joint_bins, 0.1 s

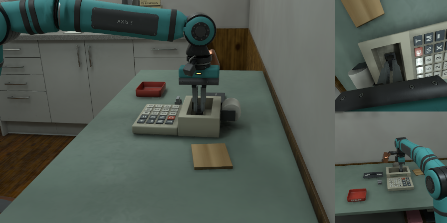R joints -8 20 78 0 81 -80, 858 109 67, 0 0 -100, -100 3 0, 9. Camera 902 -825 412, -14 92 -36, 99 13 -3

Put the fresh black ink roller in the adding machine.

128 128 128 128 128 128 0
